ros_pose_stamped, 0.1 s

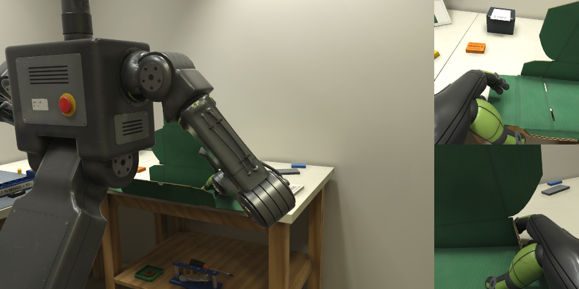R 422 -90 821, 26 78 -58, 97 -17 20, 81, tips 19 -1 124, 24 95 125, 6 95 125, -9 40 66, -21 39 60. L 330 215 857, 16 -62 -77, -94 -33 7, 79, tips 15 0 125, 24 -94 125, 6 -94 126, -10 -41 66, -21 -39 59. Base. Camera -601 -675 1184, 87 47 -18, 47 -88 -3
right_pose: {position: {x: 0.4222, y: -0.0900, z: 0.8213}, orientation: {x: -0.651, y: -0.604, z: -0.402, w: 0.222}}
right_gripper: {position: 0.0807}
right_thumb: {thumb_x: 0.0194, thumb_y: -0.0009, thumb_z: 0.1239}
right_index: {index_x: 0.0238, index_y: 0.0945, index_z: 0.1254}
right_middle: {middle_x: 0.0064, middle_y: 0.0949, middle_z: 0.1250}
right_ring: {ring_x: -0.0095, ring_y: 0.0402, ring_z: 0.0662}
right_little: {little_x: -0.0215, little_y: 0.0388, little_z: 0.0599}
left_pose: {position: {x: 0.3303, y: 0.2152, z: 0.8573}, orientation: {x: 0.774, y: -0.533, z: 0.259, w: 0.223}}
left_gripper: {position: 0.0795}
left_thumb: {thumb_x: 0.0151, thumb_y: 0.0003, thumb_z: 0.1248}
left_index: {index_x: 0.0237, index_y: -0.0942, index_z: 0.1252}
left_middle: {middle_x: 0.0061, middle_y: -0.0943, middle_z: 0.1255}
left_ring: {ring_x: -0.0095, ring_y: -0.0406, ring_z: 0.0656}
left_little: {little_x: -0.0213, little_y: -0.0394, little_z: 0.0595}
base: {forward: 0.0000, left: 0.0000, turn_left: 0.000}

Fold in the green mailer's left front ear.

right_pose: {position: {x: 0.4210, y: -0.0911, z: 0.8085}, orientation: {x: -0.649, y: -0.615, z: -0.398, w: 0.203}}
right_gripper: {position: 0.0656}
right_thumb: {thumb_x: -0.0095, thumb_y: 0.0003, thumb_z: 0.1193}
right_index: {index_x: 0.0248, index_y: 0.0888, index_z: 0.1264}
right_middle: {middle_x: 0.0064, middle_y: 0.0952, middle_z: 0.1250}
right_ring: {ring_x: -0.0103, ring_y: 0.0403, ring_z: 0.0663}
right_little: {little_x: -0.0213, little_y: 0.0391, little_z: 0.0597}
left_pose: {position: {x: 0.3255, y: 0.2067, z: 0.8371}, orientation: {x: 0.772, y: -0.532, z: 0.287, w: 0.195}}
left_gripper: {position: 0.0794}
left_thumb: {thumb_x: 0.0152, thumb_y: 0.0005, thumb_z: 0.1248}
left_index: {index_x: 0.0239, index_y: -0.0941, index_z: 0.1257}
left_middle: {middle_x: 0.0061, middle_y: -0.0940, middle_z: 0.1255}
left_ring: {ring_x: -0.0095, ring_y: -0.0405, ring_z: 0.0657}
left_little: {little_x: -0.0211, little_y: -0.0394, little_z: 0.0595}
